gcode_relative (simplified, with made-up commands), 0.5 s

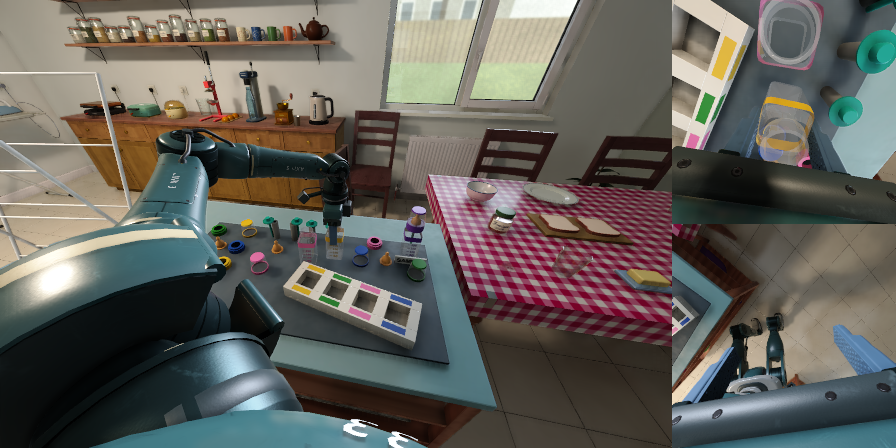R 393 -276 476, 0 0 -100, 0 -100 0, 110. L 456 448 106, 0 0 -100, 78 62 0, 51. Base. Head 46 36. Camera 90 63 533, 56 58 -59, 72 -69 0

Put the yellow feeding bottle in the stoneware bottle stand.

T2 G91 G1 X0.2 Y0.0 Z31.6 A0.0 B-0.2 C21.1 S45.7
